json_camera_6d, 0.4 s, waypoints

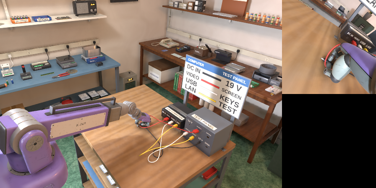R 8 200 1299, -8 80 60, 88 -22 41, 0, tips 18 37 104, 19 56 103, 6 35 83, -8 31 76, -18 32 68. Base. Camera 825, 2 -86 -50
{"arm": {"position": [0.008, 0.200, 1.299], "rotation": [-0.463, -0.564, 0.684, 0.882, -0.222, 0.415], "gripper": 0.000, "thumb": [0.018, 0.037, 0.104], "index": [0.019, 0.056, 0.103], "middle": [0.006, 0.035, 0.083], "ring": [-0.008, 0.031, 0.076], "little": [-0.018, 0.032, 0.068]}, "base": [0.000, 0.000, 0.000]}

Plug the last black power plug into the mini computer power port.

{"arm": {"position": [0.009, 0.198, 1.297], "rotation": [-0.464, -0.562, 0.685, 0.882, -0.223, 0.415], "gripper": 0.000, "thumb": [0.018, 0.040, 0.102], "index": [0.020, 0.051, 0.100], "middle": [0.006, 0.035, 0.082], "ring": [-0.008, 0.030, 0.074], "little": [-0.017, 0.032, 0.067]}, "base": [0.000, 0.000, 0.000]}
